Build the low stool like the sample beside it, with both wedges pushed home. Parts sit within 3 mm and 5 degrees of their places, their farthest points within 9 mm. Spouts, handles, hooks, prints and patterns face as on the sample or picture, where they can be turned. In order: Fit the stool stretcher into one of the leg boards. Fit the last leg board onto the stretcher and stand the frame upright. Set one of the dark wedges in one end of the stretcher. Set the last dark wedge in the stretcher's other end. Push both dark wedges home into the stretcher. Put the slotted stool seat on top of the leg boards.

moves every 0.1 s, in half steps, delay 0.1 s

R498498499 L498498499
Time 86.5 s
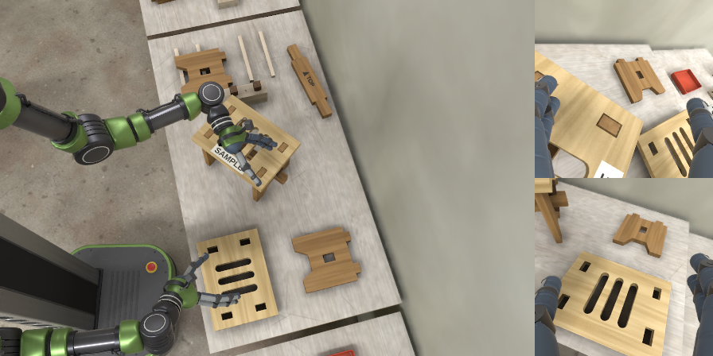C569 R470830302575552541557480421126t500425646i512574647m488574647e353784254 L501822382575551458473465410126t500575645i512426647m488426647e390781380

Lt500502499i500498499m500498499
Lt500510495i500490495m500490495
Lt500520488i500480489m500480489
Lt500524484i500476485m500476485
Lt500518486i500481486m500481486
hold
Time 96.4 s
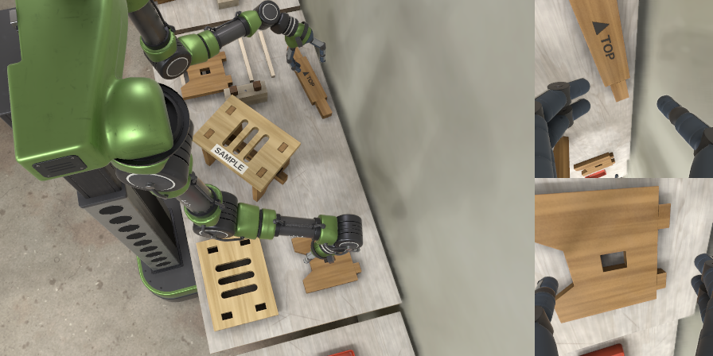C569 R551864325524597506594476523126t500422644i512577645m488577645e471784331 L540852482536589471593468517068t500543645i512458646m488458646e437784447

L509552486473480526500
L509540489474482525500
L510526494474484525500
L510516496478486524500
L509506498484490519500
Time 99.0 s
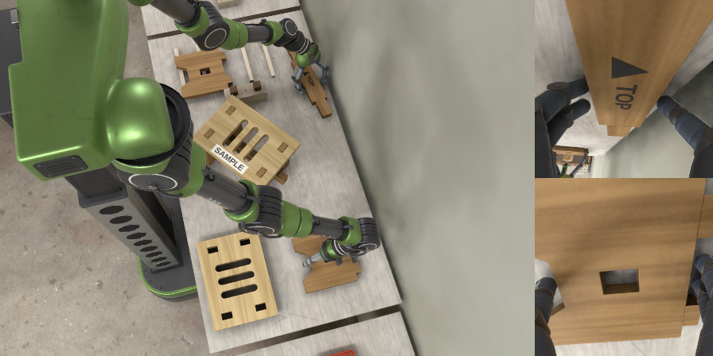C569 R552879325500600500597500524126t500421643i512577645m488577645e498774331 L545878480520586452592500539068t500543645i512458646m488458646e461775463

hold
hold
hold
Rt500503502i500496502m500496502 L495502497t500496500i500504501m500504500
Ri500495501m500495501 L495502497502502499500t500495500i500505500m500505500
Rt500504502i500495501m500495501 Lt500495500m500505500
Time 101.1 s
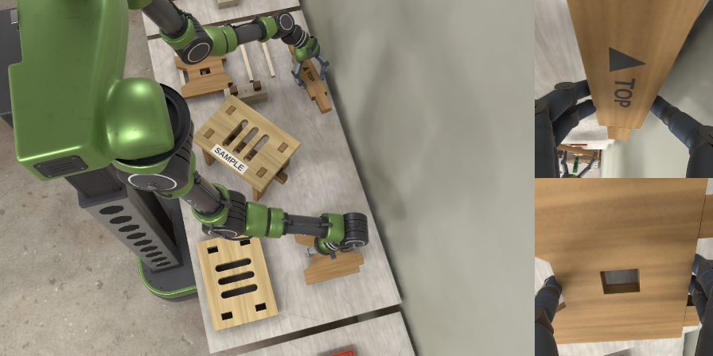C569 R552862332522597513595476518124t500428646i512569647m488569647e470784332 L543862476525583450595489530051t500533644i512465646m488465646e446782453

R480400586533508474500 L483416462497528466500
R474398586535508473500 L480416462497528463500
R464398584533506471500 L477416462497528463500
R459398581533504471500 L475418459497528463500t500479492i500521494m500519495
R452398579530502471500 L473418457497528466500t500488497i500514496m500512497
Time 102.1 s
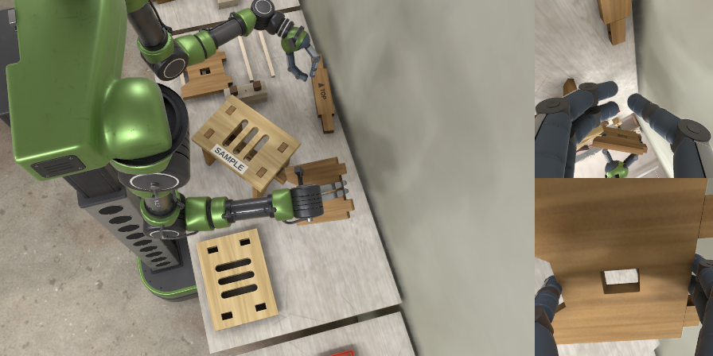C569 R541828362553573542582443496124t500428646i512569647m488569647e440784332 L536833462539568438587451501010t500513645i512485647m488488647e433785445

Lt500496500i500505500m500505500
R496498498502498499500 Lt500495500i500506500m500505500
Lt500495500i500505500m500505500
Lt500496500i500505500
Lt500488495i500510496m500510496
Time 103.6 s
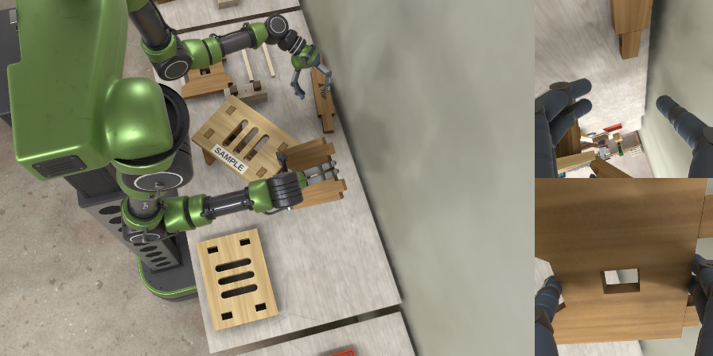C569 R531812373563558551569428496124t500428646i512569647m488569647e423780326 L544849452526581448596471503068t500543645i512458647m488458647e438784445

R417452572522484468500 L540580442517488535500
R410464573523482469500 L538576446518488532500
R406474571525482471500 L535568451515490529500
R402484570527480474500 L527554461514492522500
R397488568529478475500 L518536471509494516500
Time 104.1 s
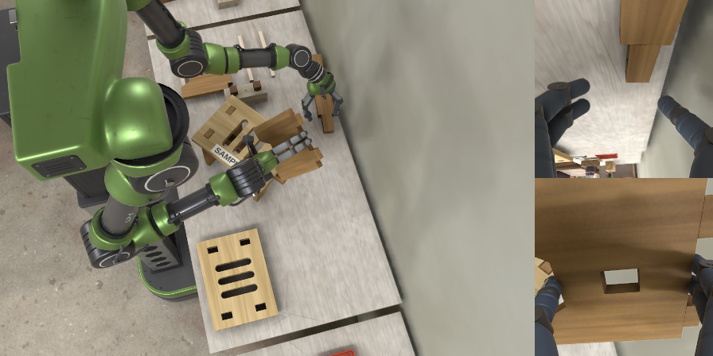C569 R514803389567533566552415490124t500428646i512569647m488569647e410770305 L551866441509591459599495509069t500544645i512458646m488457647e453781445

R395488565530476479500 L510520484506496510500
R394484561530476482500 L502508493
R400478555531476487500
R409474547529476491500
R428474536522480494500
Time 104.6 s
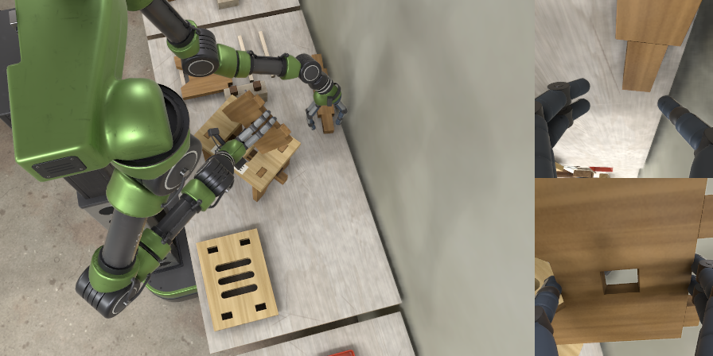C569 R492799403558508581543412479124t500428646i512569647m488569647e423764281 L553869438504593463599501511069t500544645i512458646m488457647e457780444

R449478523516486497500
R469486513509492498500
R482492507
hold
R496496501500498500500
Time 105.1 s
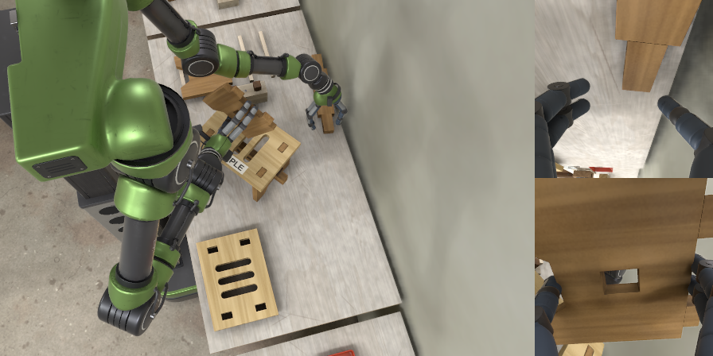C569 R484796407551500586543413474124t500428646i512569647m488569647e430763276 L553869438504593463599500511069t500544645i512458646m488457647e457780444

hold
hold
hold
hold
L500506500
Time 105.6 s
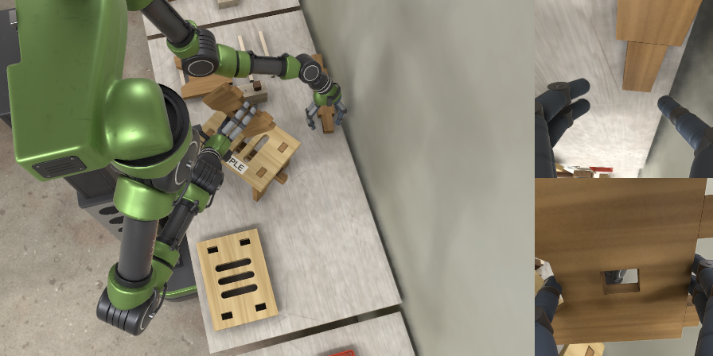C569 R484795407551500586543413475124t500428646i512569647m488569647e429763277 L553869438504593463599500511069t500544645i512458646m488457647e457780444

L500514500
L500526500
L500532500499502498500
L498536501
L496532501
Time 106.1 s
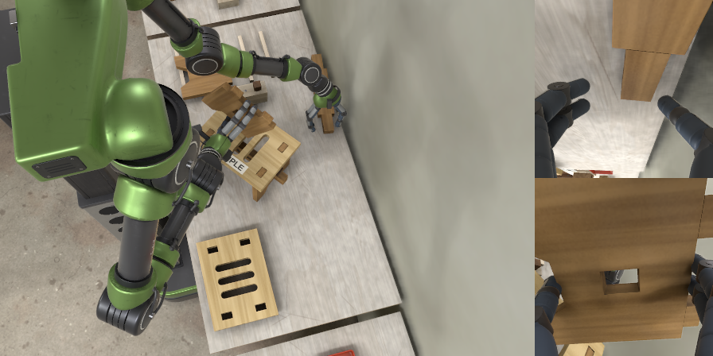C569 R484795407551500586543413475124t500428646i512569647m488569647e429763277 L553875438504592462599500510069t500544645i512458646m488457647e461778445

L490524501
L480514499
L469506498
L455502497
R496498501 L445500498
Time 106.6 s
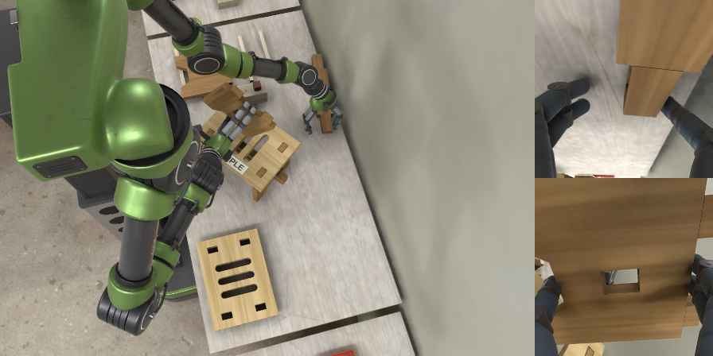C569 R484795407550500586543413475124t500428646i512569647m488569647e429763277 L549878438504592462599500510069t500544645i512458646m488457647e458779445

L441500499
L439500500i500499500
L442498500t500499500
L452490502i500498501
L463480503
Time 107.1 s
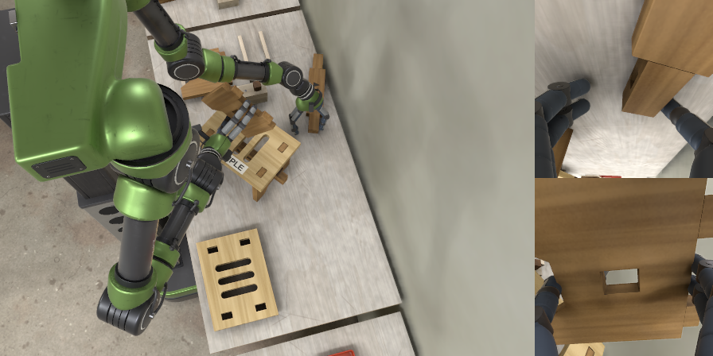C569 R484795407550500586543413475124t500428646i512569647m488569647e429763277 L538878438504593462599500510070t500544645i512457647m488457647e444783443

L480470507500502500500
L495464515503504500500i500501500
L509466537503510500500
L520470562504516499500
L527476586506520500500
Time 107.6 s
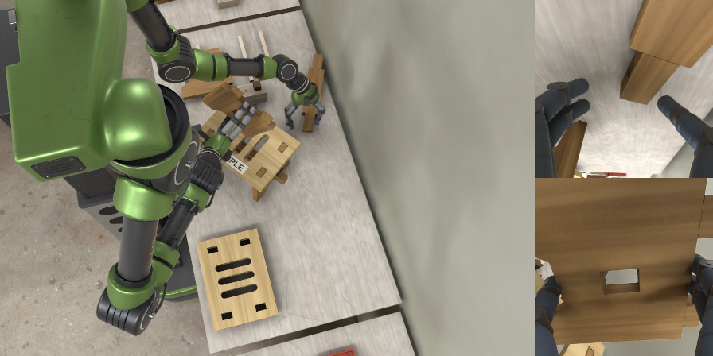C569 R484795407550500586543413475124t500428646i512569647m488569647e429763277 L537872443502593464600500505069t500544645i512457647m488457647e442784443

L527480598506524500500
Rt500536506i500470504 L529482604507526499500
L528484600507524499500
L521486579506520500500
L514488556506514500500
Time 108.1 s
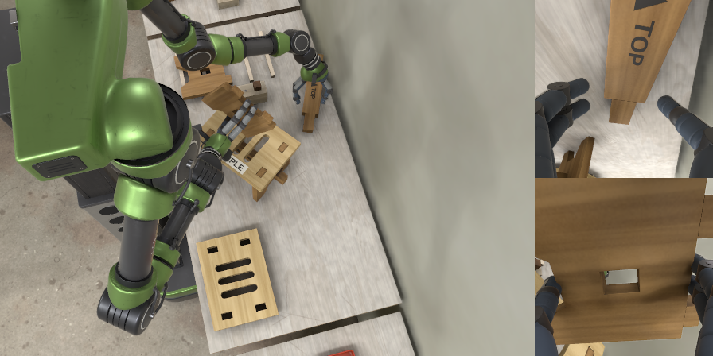C569 R484795407551500586543413475124t500427646i512569647m488569647e429763277 L543868464497595468599500488069t500544645i512457647m488457647e455780452

L505492530503508500500
hold
L500498503
hold
hold
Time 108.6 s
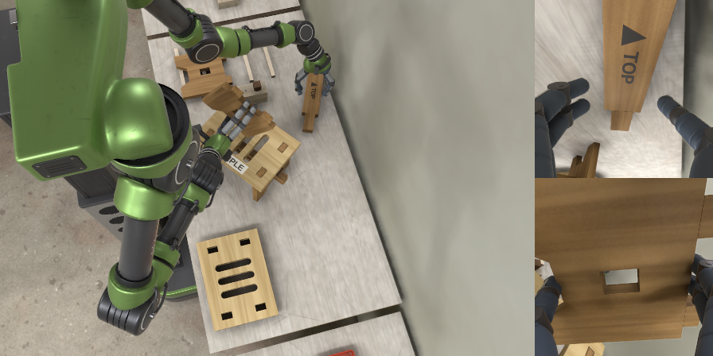C569 R484795407550500586543413475124t500427646i512569647m488569647e429763277 L544868468495595469599500485069t500544645i512457647m488457647e458778454

hold
L499502498
L499508498
L500518497
L500526497500502500500
L502534496
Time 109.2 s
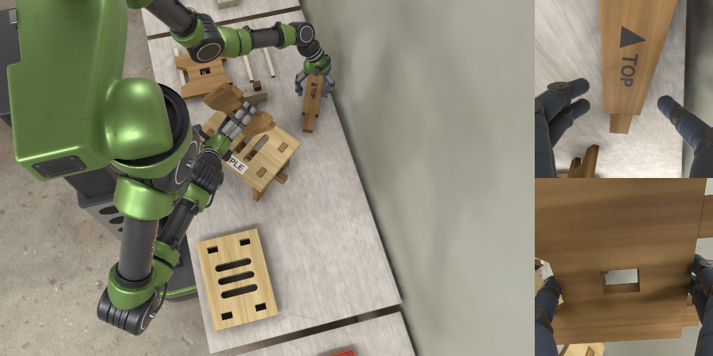C569 R484795407550500586543413475124t500427646i512569647m488569647e429763277 L544870467495595469599500484069t500544645i512457647m488457647e460778455

L500538497
L500536497
L499532498502500499500
L497524500
L497514500
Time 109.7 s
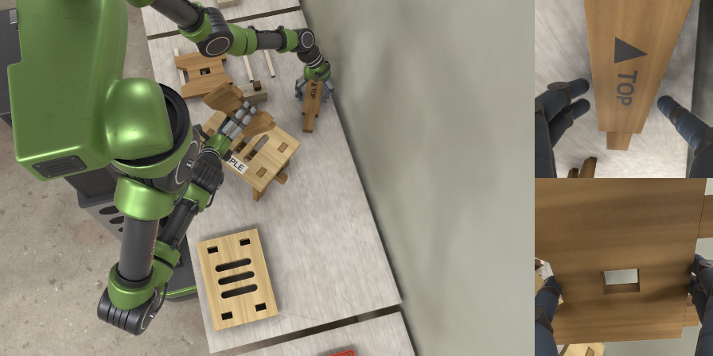C569 R484795407551500586543413475124t500427646i512569647m488569647e429763277 L544878467495595469599500484069t500544645i512457647m488457647e466775458

L497506500
hold
hold
hold
L497504500t500496500i500504500m500504500
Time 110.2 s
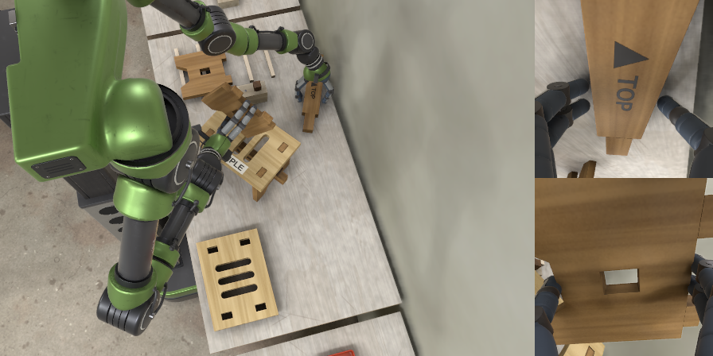C569 R484795407550500586543413475124t500427646i512569647m488569647e429763277 L544878467495595470599500484069t500544645i512457647m488457647e467774458

R500498503 Lt500495500i500505500m500505500
R501498504 L496504498499502498500t500495500m500505500
R502498509 L497504500t500495500i500505500m500505500
R504498510 Lt500495500i500505500m500505500
R505498512 Lt500495500m500505500
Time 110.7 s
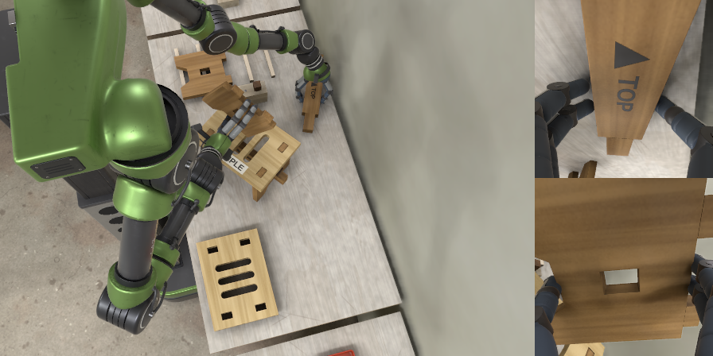C569 R484795408550500586543413475124t500427646i512569647m488569647e429764278 L544879467494595469599501483059t500537645i512458646m488464647e468773458

R506498513 Lt500499500i500501501m500501500
R506498513 Lt500489498i500510500m500509499
R506498513 Lt500477494i500520498m500519496
R506498513 Lt500469489i500528495m500526493
R506498513 L496500498t500472490i500524496m500528492
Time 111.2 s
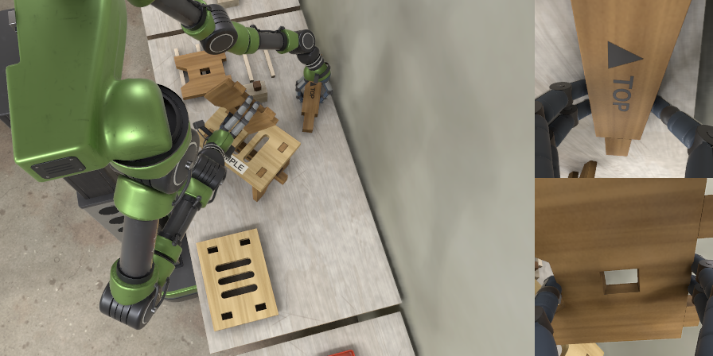C569 R486795411550500586543413475124t500427646i512569647m488569647e430766281 L544879467494595470599501483052t500532644i512462646m488463647e468773459

R506498513 L493496498t500471490i500524496m500532491
R505498512 L489488496
R505498512 L482476494i500523496
R504498510 L476460494499500496500
R504498510 L469446492498502494500
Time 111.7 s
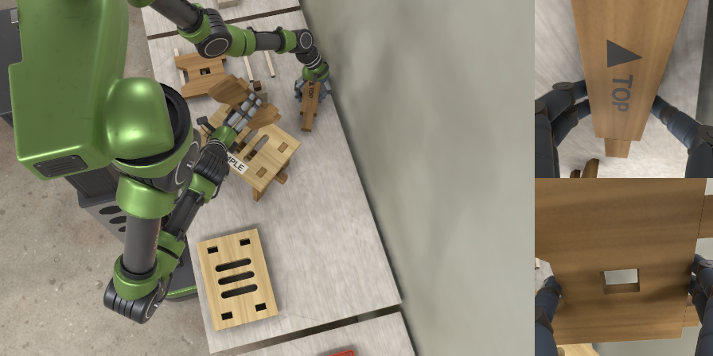C569 R488796413550500586543413475124t500427646i512569647m488569647e430768283 L542876466495595469599500483051t500531644i512463646m488463647e461777456

R502498511 L467432492497504487500
R504498510 L465418493493506480500
R505498512 L468408493489510469500
R505498512 L469400495486512462500
R505498512 L469398495486514459500
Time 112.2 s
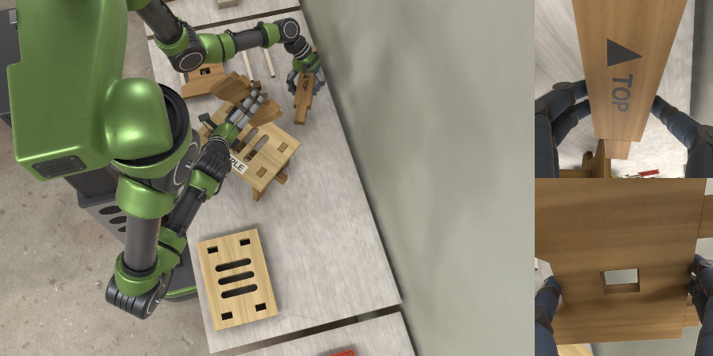C569 R489796416550500586543413475124t500427646i512569647m488569647e431770286 L536859465509593464596482479051t500531644i512463646m488463647e442783449

R505498512 L470394496485516458500
R505496512 L468392496485516458500
R505496512 L466390498483516456500
R506498510 L462390496483514456500
R505498509 L461388497485514458500
